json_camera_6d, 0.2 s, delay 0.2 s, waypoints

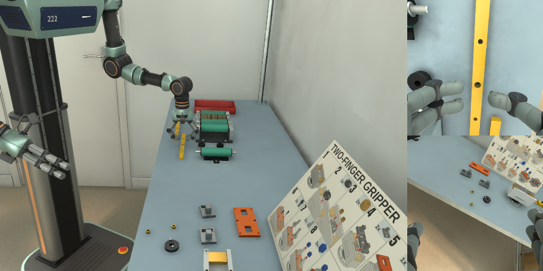R -347 79 787, 81 51 30, 36 -2 -93, 126, tips 0 -75 146, 12 74 147, -12 74 147. L -87 18 1365, 0 91 41, -100 0 -1, 26, tips 0 23 129, 12 -20 131, -12 -20 131. Base. Camera 1406, 3 -91 -41
{"right": {"position": [-0.347, 0.079, 0.787], "rotation": [0.467, -0.861, 0.202, 0.361, -0.022, -0.932], "gripper": 0.126, "thumb": [0.000, -0.075, 0.146], "index": [0.012, 0.074, 0.147], "middle": [-0.012, 0.074, 0.147]}, "left": {"position": [-0.087, 0.018, 1.365], "rotation": [0.013, 0.407, -0.913, -1.000, 0.005, -0.012], "gripper": 0.026, "thumb": [0.000, 0.023, 0.129], "index": [0.012, -0.020, 0.131], "middle": [-0.012, -0.020, 0.131]}, "base": [0.000, 0.000, 0.000]}

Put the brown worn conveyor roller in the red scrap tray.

{"right": {"position": [-0.347, 0.079, 0.788], "rotation": [0.467, -0.861, 0.203, 0.361, -0.024, -0.932], "gripper": 0.126, "thumb": [0.000, -0.075, 0.146], "index": [0.012, 0.074, 0.147], "middle": [-0.012, 0.074, 0.147]}, "left": {"position": [-0.087, 0.000, 1.358], "rotation": [0.012, 0.408, -0.913, -1.000, 0.002, -0.012], "gripper": 0.027, "thumb": [0.000, 0.022, 0.129], "index": [0.012, -0.022, 0.131], "middle": [-0.012, -0.021, 0.131]}, "base": [0.000, 0.000, 0.000]}
